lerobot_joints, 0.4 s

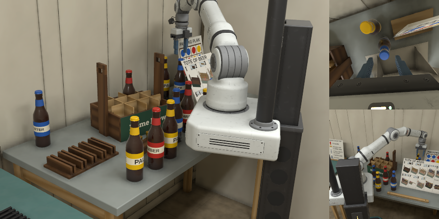R joints 64 58 50 0 72 -31, 371 -651 270, 0 0 -100, -55 -83 0, 55. Torso joints 602. Base. Camera -62 1393 733, 23 -91 -35, -97 -25 2
{"j1.pos": 64.5, "j2.pos": 57.8, "j3.pos": 50.4, "j4.pos": 0.1, "j5.pos": 71.8, "j6.pos": -31.1, "grip.pos": 50, "t1.pos": 601.8, "forward.pos": 0.0, "left.pos": 0.0, "turn_left.pos": 0.0}

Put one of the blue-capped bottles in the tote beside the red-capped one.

{"j1.pos": 64.5, "j2.pos": 58.8, "j3.pos": 52.1, "j4.pos": 0.0, "j5.pos": 69.2, "j6.pos": -31.1, "grip.pos": 50, "t1.pos": 601.7, "forward.pos": -0.2, "left.pos": 0.0, "turn_left.pos": 0.0}
